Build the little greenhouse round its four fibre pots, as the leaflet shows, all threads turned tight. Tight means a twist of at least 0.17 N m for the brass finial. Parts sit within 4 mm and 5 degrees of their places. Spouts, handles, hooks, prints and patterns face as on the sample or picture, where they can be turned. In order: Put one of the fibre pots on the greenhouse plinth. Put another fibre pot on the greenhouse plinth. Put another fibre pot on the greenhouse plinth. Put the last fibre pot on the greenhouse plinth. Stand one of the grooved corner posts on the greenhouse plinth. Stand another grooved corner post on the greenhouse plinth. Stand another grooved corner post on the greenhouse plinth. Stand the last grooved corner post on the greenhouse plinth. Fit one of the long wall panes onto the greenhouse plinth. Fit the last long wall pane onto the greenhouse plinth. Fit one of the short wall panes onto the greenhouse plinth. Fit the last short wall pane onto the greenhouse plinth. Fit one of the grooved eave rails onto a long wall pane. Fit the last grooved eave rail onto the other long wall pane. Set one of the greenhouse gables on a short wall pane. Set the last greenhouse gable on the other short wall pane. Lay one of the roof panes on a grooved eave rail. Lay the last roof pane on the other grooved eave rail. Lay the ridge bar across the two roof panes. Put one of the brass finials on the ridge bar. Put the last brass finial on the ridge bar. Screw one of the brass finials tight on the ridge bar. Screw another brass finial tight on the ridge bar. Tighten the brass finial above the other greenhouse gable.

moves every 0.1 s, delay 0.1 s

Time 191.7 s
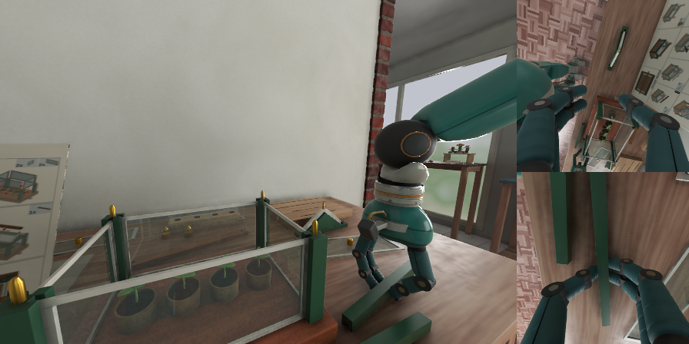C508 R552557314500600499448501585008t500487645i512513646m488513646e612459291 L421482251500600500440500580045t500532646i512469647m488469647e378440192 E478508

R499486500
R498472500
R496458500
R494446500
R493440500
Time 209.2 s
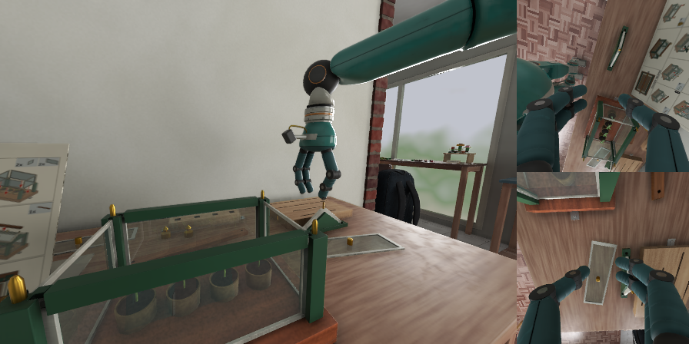C508 R532524348499600499460500592036t500472645i512526647m488526647e591450302 L421482251500600500440500580045t500532646i512469647m488469647e378440192 E478508

R531513546
R528513541500500499500e486513508
R522512531
R513509520501500499500
R507506511
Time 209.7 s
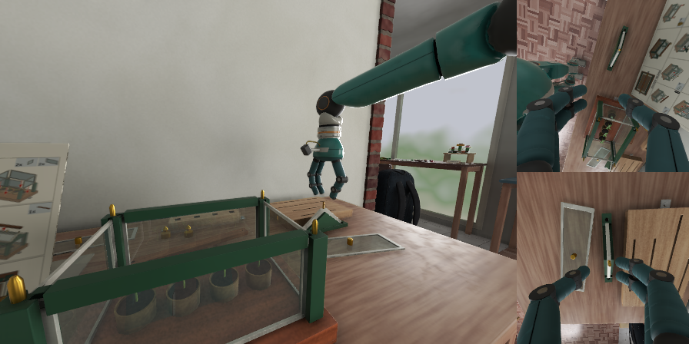C508 R547532370500600498461501592036t500472645i512526647m488526647e584459307 L421482251500600500440500580045t500532646i512469647m488469647e378440192 E478508

hold
hold
hold
hold
R499506501
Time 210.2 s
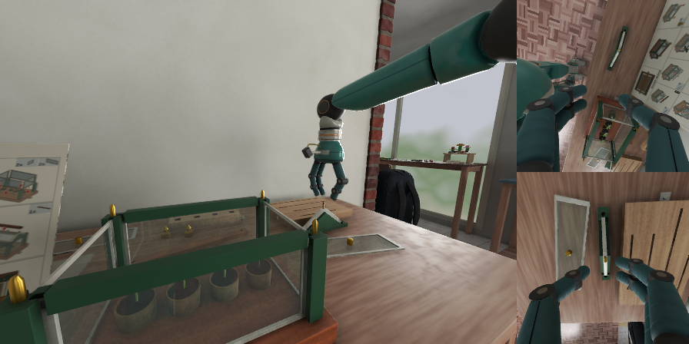C508 R547532371500600499461501592036t500472645i512526647m488526647e584460307 L421482251500600500440500580045t500532646i512469647m488469647e378440192 E478508

R497512502
R496520502
R497525502
R499529501
R500528501i500499500m500499500
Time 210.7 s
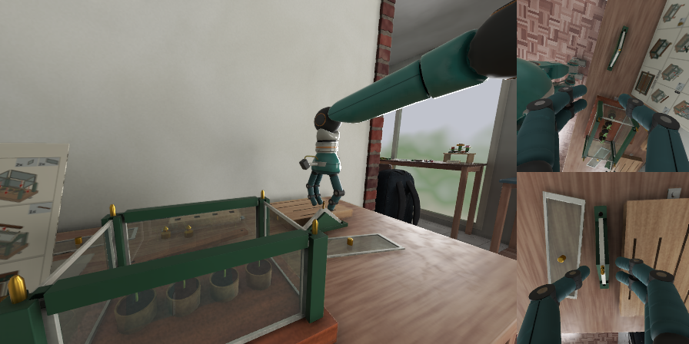C508 R546543372500600499461501592036t500472645i512526647m488526647e581466309 L421482251500600500440500580045t500532646i512469647m488469647e378440192 E478508

R500521500t500504499i500496499m500497499
R500514500t500502500i500499500m500498500
R501507500t500504499i500496499m500497499
Rt500500501i500501500m500499500
R500500500
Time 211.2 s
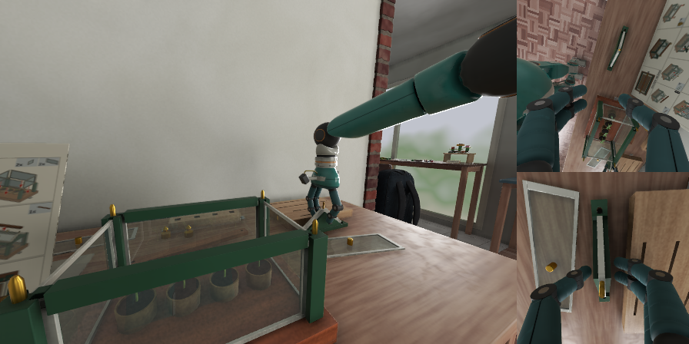C508 R546550372500600499461501592031t500475646i512524646m488524646e581470309 L421481251500600500440500580045t500532646i512469647m488469647e378440192 E478508

Rt500503500i500496500m500497500
Rt500511500i500489500m500489500
Rt500508498i500495499m500495499
Rt500502500i500498500m500499500
Rt500505498i500496499m500497499
Rt500517493i500485495m500486495
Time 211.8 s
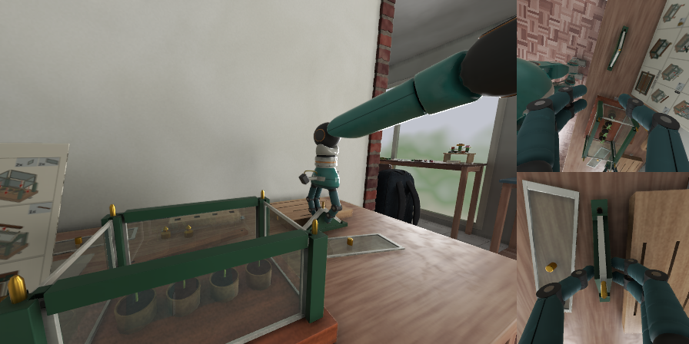C508 R546550371500600499461501592020t500481645i512518646m488519646e581470309 L421482251500600500440500580045t500532646i512469647m488469647e378440192 E478508

Rt500528486i500477490m500478491
Rt500530484i500475489m500476490
hold
hold
R500494500
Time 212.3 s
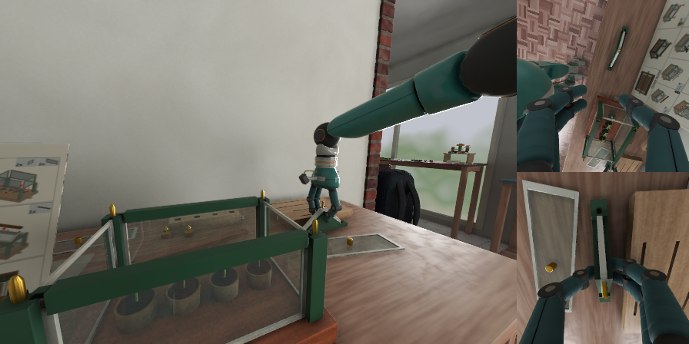C508 R546550372500600499461501592016t500484644i512516646m488517646e581470309 L421482251500600500440500580045t500532646i512469647m488469647e378440192 E478508

R500487500e500490499
R498475498500498500500e502484498
R496464494499496500500e506480496
R490459486499490500500e510476494
R484458478500482501500e512474492
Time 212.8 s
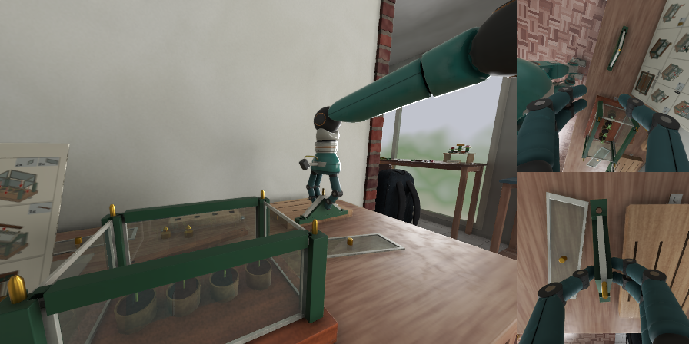C508 R544535369500600499454501589016t500484644i512516646m488517646e583461308 L421481251500600500440500580045t500532646i512469647m488469647e378440192 E478508

R478461469500474501500
R473466463500469501500
R470472459500466500500
R469471459500465500500
R469471457500464501500e501483494
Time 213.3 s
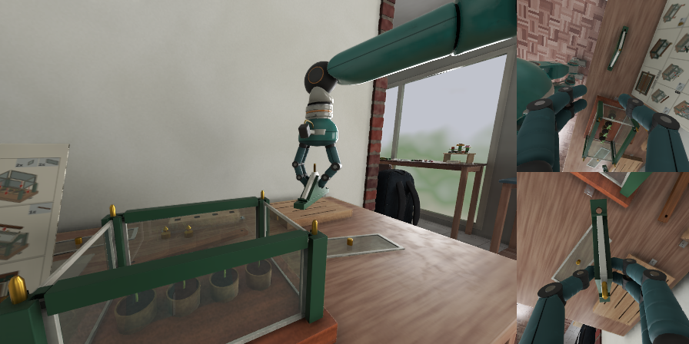C508 R530517349499600500412499548016t500484644i512516646m488517646e589450303 L421482251500600500440500580045t500532646i512469647m488469647e378440192 E478508

R469471457499465501500e498483495
R469470457499465501500e494485497
R470474458499465501500
R471479461500467501500
R475490466500471500500
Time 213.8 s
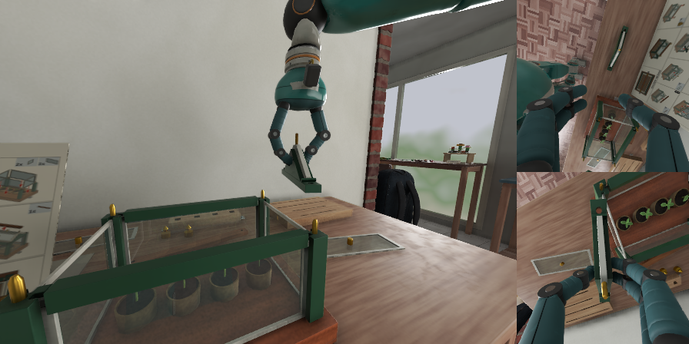C508 R515503328498600499401497490015t500484644i512516646m488517646e587443301 L421481251500600500440500580045t500532646i512469647m488469647e378440192 E478508

R482503475499479500500
R488513484499487501500
R494515493499493501500
R498512498
R500507500
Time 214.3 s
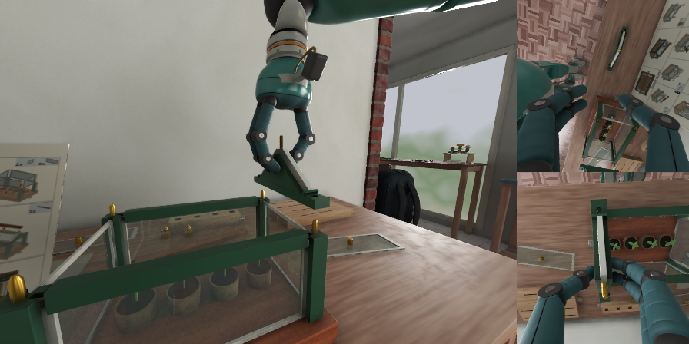C508 R508506318497600498408497461015t500484644i512516646m488517646e583444303 L421481251500600500440500580045t500532646i512469647m488469647e378440192 E478508

hold
R500500500
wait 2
R501501500
R502503501501500501500
R503505501501500502500
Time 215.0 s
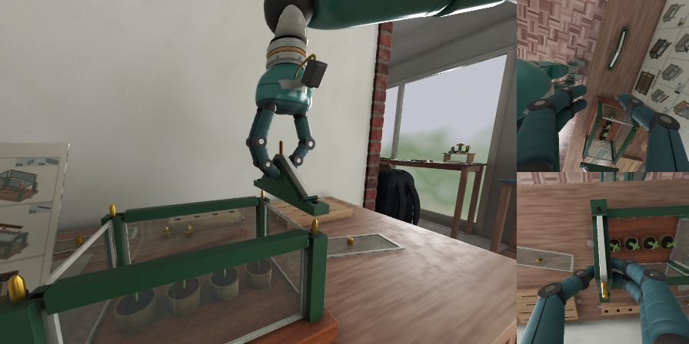C508 R508508318497600498408496461015t500484644i512516646m488517646e583445303 L421481251500600500440500580045t500532646i512469647m488469647e378440192 E478508

R503506500500500502500e505500498
R501507500
R500506500
R500508500500501500500
R501507500
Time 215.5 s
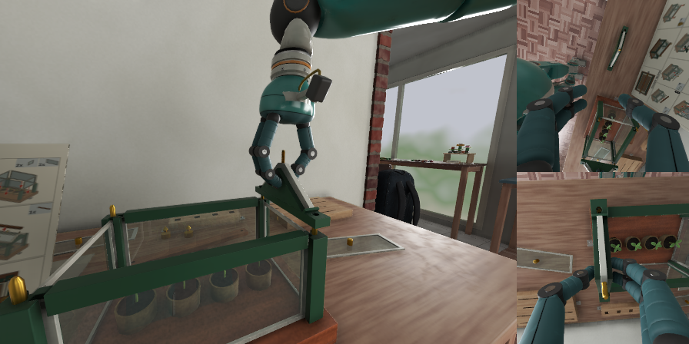C508 R508512318495600498408494461015t500484644i512516646m488517646e585446303 L421482251500600500440500580045t500532646i512469647m488469647e378440192 E478508

R501506500t500528485m500476489
R500504500
R500503500
hold
R500502501
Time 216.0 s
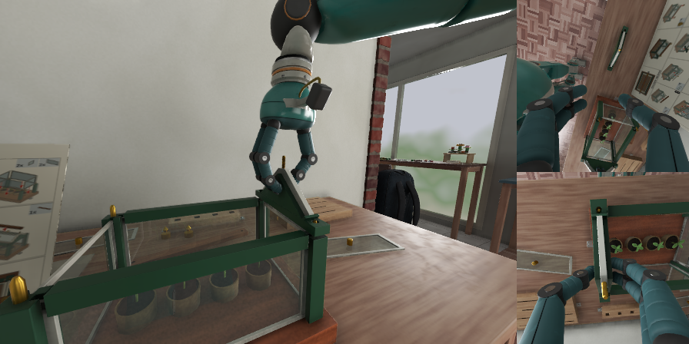C508 R509514318495600498408494462015t500484644i512516646m488517646e585447303 L421482251500600500440500580045t500532646i512469647m488469647e378440192 E478508

hold
hold
R500503501
R500504500
R500506499
R500509499
